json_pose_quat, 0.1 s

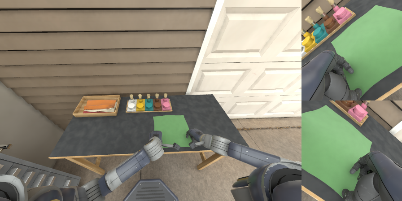R 371 -265 19, -2 8 -100, 99 10 -2, 23, tips 15 20 124, 15 74 125, 6 43 74, -10 40 66, -21 39 60. L 368 -67 19, -2 -9 -100, -99 10 1, 23, tips 15 -20 124, 15 -74 125, 7 -43 74, -10 -40 66, -22 -39 60. Base. Camera 113 -5 672, 70 -3 -72, -4 -100 0
{"right": {"position": [0.371, -0.265, 0.019], "rotation": [0.036, -0.669, -0.742, -0.022], "gripper": 0.023, "thumb": [0.015, 0.020, 0.124], "index": [0.015, 0.074, 0.125], "middle": [0.006, 0.043, 0.074], "ring": [-0.010, 0.040, 0.066], "little": [-0.021, 0.039, 0.060]}, "left": {"position": [0.368, -0.067, 0.019], "rotation": [0.036, 0.669, -0.742, 0.025], "gripper": 0.023, "thumb": [0.015, -0.020, 0.124], "index": [0.015, -0.074, 0.125], "middle": [0.007, -0.043, 0.074], "ring": [-0.010, -0.040, 0.066], "little": [-0.022, -0.039, 0.060]}, "base": [0.000, 0.000, 0.000]}

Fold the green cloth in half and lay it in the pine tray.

{"right": {"gripper": 0.024, "index": [0.015, 0.073, 0.125]}, "left": {"position": [0.368, -0.067, 0.018], "index": [0.015, -0.073, 0.125], "little": [-0.021, -0.039, 0.060]}}
